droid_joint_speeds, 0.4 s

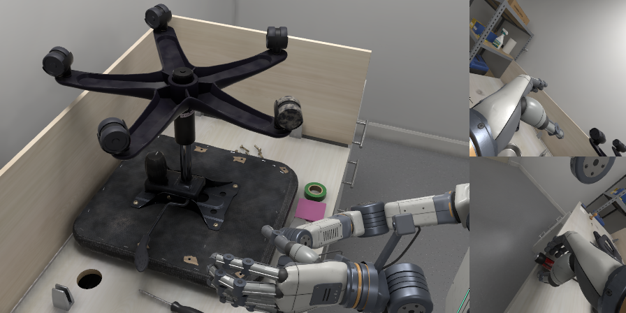R joints 59 2 -56 78 81 -78 -44, 396 143 18, -3 12 -99, -24 96 12, 45, tips 15 17 124, 21 77 126, 4 77 125, -12 77 122, -27 80 109. L joints 72 25 10 121 10 -99 75, 468 314 484, 94 -33 -7, -34 -90 -28, 96, tips 15 12 123, 21 -106 124, 4 -106 125, -13 -107 122, -28 -104 102. Torso joints 402. Camera 344 779 1033, 23 -74 -63, -95 -32 3

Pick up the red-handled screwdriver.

[0.01, 0.00, 0.00, 0.00, 0.00, 0.00, 0.01, 0.62, 0.000, 0.014, 0.000, 0.000, -0.012, 0.000, 0.000, -0.010, 0.000, 0.000, -0.012, 0.000, 0.000, -0.011, 0.002, 0.00, 0.00, 0.00, 0.00, 0.00, 0.00, 0.00, 0.00, 0.000, 0.000, 0.000, 0.000, 0.000, 0.000, 0.000, 0.000, 0.000, 0.000, 0.000, 0.000, 0.000, 0.000, 0.000, 0.000]
